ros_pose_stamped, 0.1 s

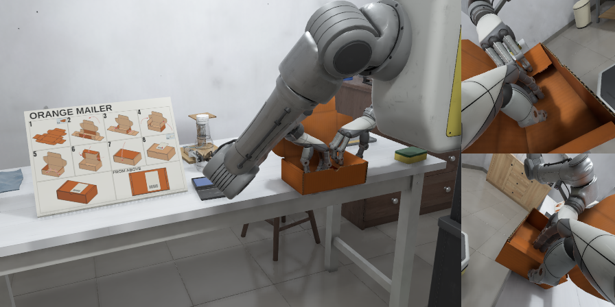R 485 -85 804, 0 22 -98, 0 98 22, 45, tips 14 20 133, 25 80 135, 7 82 134, -11 78 131. L 496 24 769, -6 -1 -100, 1 100 -1, 24, tips 15 -31 134, 25 -71 135, 6 -70 135, -11 -71 131. Base. Camera -555 670 1263, 89 -31 -32, -34 -94 -3
right_pose: {position: {x: 0.4850, y: -0.0846, z: 0.8038}, orientation: {x: -0.001, y: -0.994, z: -0.109, w: 0.000}}
right_gripper: {position: 0.0451}
right_thumb: {thumb_x: 0.0136, thumb_y: 0.0200, thumb_z: 0.1335}
right_index: {index_x: 0.0251, index_y: 0.0804, index_z: 0.1351}
right_middle: {middle_x: 0.0069, middle_y: 0.0824, middle_z: 0.1345}
right_ring: {ring_x: -0.0112, ring_y: 0.0784, ring_z: 0.1314}
left_pose: {position: {x: 0.4963, y: 0.0236, z: 0.7688}, orientation: {x: -0.004, y: -1.000, z: 0.004, w: 0.028}}
left_gripper: {position: 0.0237}
left_thumb: {thumb_x: 0.0153, thumb_y: -0.0307, thumb_z: 0.1342}
left_index: {index_x: 0.0253, index_y: -0.0707, index_z: 0.1354}
left_middle: {middle_x: 0.0062, middle_y: -0.0705, middle_z: 0.1351}
left_ring: {ring_x: -0.0114, ring_y: -0.0711, ring_z: 0.1314}
base: {forward: 0.0000, left: 0.0000, turn_left: 0.000}

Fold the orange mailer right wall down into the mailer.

right_pose: {position: {x: 0.4887, y: -0.0861, z: 0.7931}, orientation: {x: -0.001, y: -0.998, z: -0.069, w: 0.003}}
right_gripper: {position: 0.0368}
right_thumb: {thumb_x: 0.0136, thumb_y: 0.0235, thumb_z: 0.1330}
right_index: {index_x: 0.0242, index_y: 0.0747, index_z: 0.1342}
right_middle: {middle_x: 0.0069, middle_y: 0.0805, middle_z: 0.1343}
right_ring: {ring_x: -0.0112, ring_y: 0.0761, ring_z: 0.1314}
left_pose: {position: {x: 0.4954, y: 0.0234, z: 0.7584}, orientation: {x: -0.002, y: -0.999, z: 0.004, w: 0.033}}
left_gripper: {position: 0.0232}
left_thumb: {thumb_x: 0.0162, thumb_y: -0.0342, thumb_z: 0.1338}
left_index: {index_x: 0.0250, index_y: -0.0708, index_z: 0.1355}
left_middle: {middle_x: 0.0060, middle_y: -0.0760, middle_z: 0.1381}
left_ring: {ring_x: -0.0114, ring_y: -0.0710, ring_z: 0.1313}
